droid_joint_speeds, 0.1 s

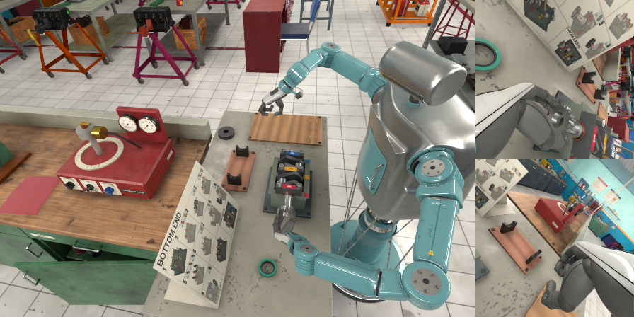R joints 111 57 -91 117 68 -77 61, 522 -239 202, 0 0 -100, 100 1 0, 13, tips 17 27 107, 17 66 108, 6 44 74. L joints 59 67 -69 95 137 -48 57, 481 209 93, -16 -99 0, -57 9 82, 53, tips 16 -13 124, 24 -80 126, 7 -80 125. Torso joints 287. Base. Camera 561 781 938, 9 -71 -70, -100 -6 -7

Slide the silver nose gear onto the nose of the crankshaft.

[0.00, 0.00, 0.00, 0.00, 0.00, 0.00, -0.01, 0.87, 0.000, 0.000, 0.000, 0.000, 0.000, 0.000, 0.000, 0.000, 0.000, -0.01, 0.00, -0.01, 0.02, -0.01, 0.02, 0.00, 0.60, 0.000, 0.000, 0.000, 0.000, 0.000, 0.000, 0.000, 0.000, 0.000, 0.000, 0.000, 0.000, 0.00]
